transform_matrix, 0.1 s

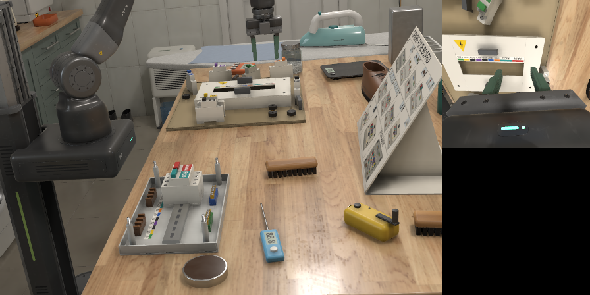R 585 306 1000, 0 -1 -100, 99 10 0, 57. Base. Camera 652 -1546 1460, -12 92 -38, 99 9 -10
matrix: -0.102 0.995 -0.002 0.585 0.995 0.102 -0.012 0.306 -0.012 -0.003 -1.000 1.000; gripper: 0.057
base: 0.000 0.000 0.000

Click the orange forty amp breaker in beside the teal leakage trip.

matrix: -0.111 0.994 -0.002 0.599 0.994 0.111 -0.001 0.360 -0.001 -0.002 -1.000 0.999
